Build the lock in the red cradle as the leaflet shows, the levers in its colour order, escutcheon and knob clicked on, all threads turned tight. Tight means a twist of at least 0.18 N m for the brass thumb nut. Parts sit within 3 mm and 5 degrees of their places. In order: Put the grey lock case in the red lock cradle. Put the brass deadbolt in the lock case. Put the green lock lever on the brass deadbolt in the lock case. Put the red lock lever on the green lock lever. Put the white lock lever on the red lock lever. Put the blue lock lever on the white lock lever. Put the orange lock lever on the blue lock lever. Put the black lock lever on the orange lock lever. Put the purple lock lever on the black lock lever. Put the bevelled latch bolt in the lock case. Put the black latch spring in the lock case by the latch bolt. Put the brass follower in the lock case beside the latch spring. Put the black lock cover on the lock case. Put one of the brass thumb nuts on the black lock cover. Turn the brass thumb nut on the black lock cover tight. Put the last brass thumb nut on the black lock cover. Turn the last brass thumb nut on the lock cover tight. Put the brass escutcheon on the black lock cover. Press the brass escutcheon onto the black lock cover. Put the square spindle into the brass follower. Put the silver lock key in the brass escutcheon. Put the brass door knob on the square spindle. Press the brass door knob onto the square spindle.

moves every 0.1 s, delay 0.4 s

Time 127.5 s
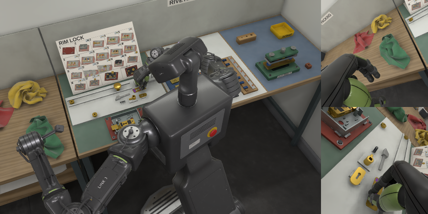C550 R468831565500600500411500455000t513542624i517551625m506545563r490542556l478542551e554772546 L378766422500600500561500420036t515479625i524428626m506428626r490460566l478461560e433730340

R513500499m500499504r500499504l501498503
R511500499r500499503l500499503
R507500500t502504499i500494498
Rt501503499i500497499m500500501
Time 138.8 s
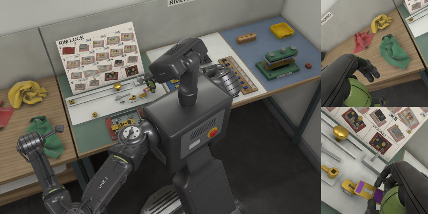C550 R474822552494600497456501590015t517526607i518566609m506545563r490542557l478541552e563786537 L378766422500600500561500420036t515479625i524428626m506428626r490460566l478461560e433731340

R477500456497501507500
R477500456498501507500
R478501456498501506500e474513479
R480504460498501505500e477510480
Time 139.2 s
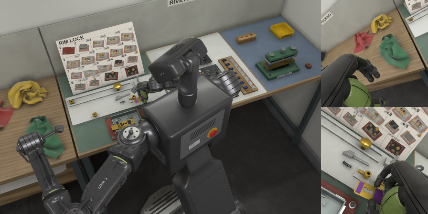C550 R465821534485599494458499591015t517526607i518566609m506545563r490542556l478542551e556791533 L378766422500600500561500420036t515479625i524428626m506428626r490460566l478461560e433731340

R483506467499501505500e482509481
R490507480
R498508493
R501504499
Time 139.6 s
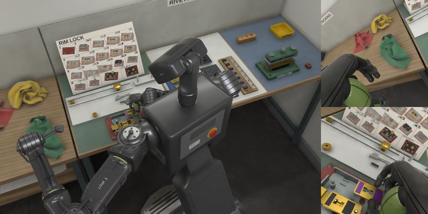C550 R453822512474596491460498592015t517526607i518566609m506545563r490542556l478542551e543799521 L378766422500600500561500420036t515479625i524428626m506428626r490460566l478461560e433731340

hold
hold
hold
R501502501499501501500
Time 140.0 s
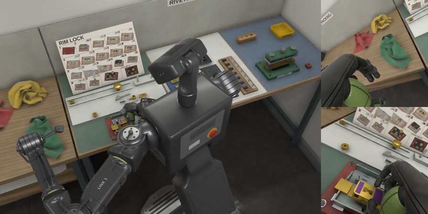C550 R449825504471595490461498592015t517526607i518566609m506545563r490542556l478542551e541801517 L378766422500600500561500420036t515479625i524428626m506428626r490460566l478461560e433731340

R501504501
R501505501499501500500
R501505501498501500500
R501503500
R501501500
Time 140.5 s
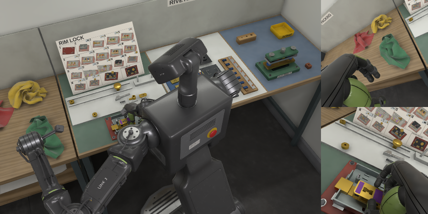C550 R449826504470595490462498592015t517526607i518566609m506545563r490542556l478542551e542801517 L378766422500600500561500420036t515479625i524428626m506428626r490460566l478461560e433731340

R501500500
R501501500
R501502501501500500500
R501502501501500499500
